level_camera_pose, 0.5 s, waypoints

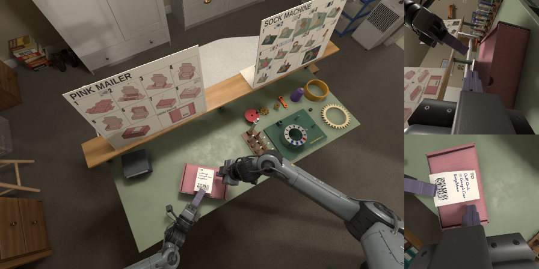R 78 823 142, -39 92 9, 17 -2 99, 0. L -1 850 68, 53 4 85, -1 100 -4, 0. Base. Head 0 68. Camera 944, 0 93 37, 100 0 0
R520706286461592509517498599000 L500712267553504585499600496000 B500500500 E500500

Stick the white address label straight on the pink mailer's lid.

R504712290469595505516500599000 L500716267553508585499600491000
